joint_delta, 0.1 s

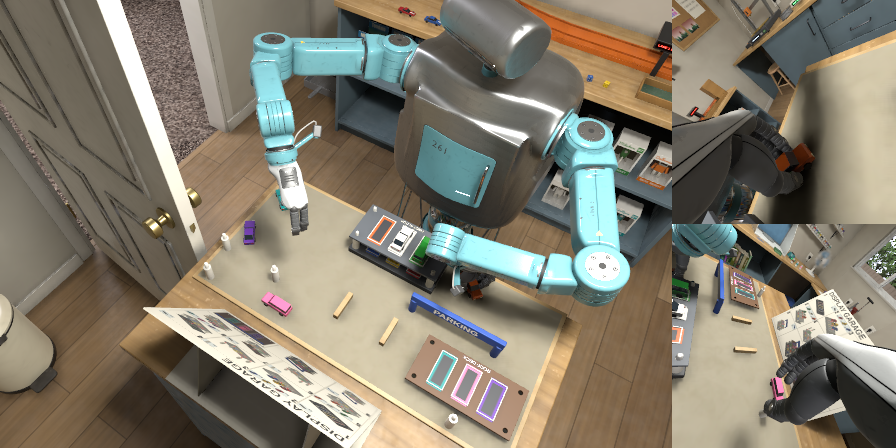R joints 105 50 -84 99 97 -63 -2, 542 -169 1051, 0 0 -100, 62 78 0, 34, tips 15 22 124, 21 71 125, 4 72 125. L joints 91 34 -98 112 105 -109 -134, 342 198 886, 0 0 -100, 81 -59 0, 23, tips 15 -27 125, 21 -65 125, 4 -65 125. Torso joints 269. Base. Camera 1009 279 1910, -48 -35 -81, -62 79 2

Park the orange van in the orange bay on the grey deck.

R500500500500500500500499t500500500i500500500m500501500 L500500500500500500500484t501494498i500504499m500501500 B500500500
